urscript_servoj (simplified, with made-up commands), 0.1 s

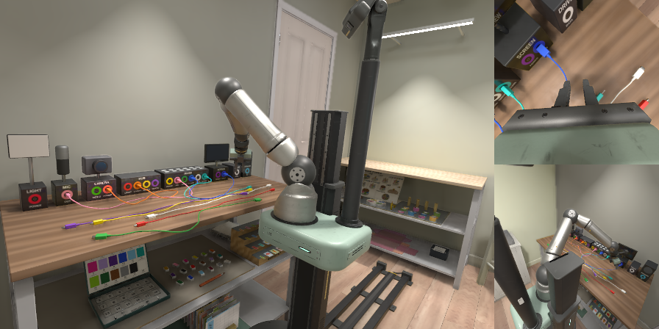R joints 59 45 -67 112 62 35 -26, -171 -516 91, -28 -32 -90, -75 67 0, 24. Torso joints 468. Base. Camera 783 491 364, -70 -70 -17, -71 70 6
servoj([1.0325, 0.7769, -1.1670, 1.9484, 1.0763, 0.6145, -0.4570])
rq_move(200)
set_torso([0.468])
set_base([0.000, 0.000, 0.0000])

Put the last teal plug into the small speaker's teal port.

servoj([0.9735, 0.8401, -1.2446, 1.9675, 1.0683, 0.6438, -0.2824])
set_torso([0.466])
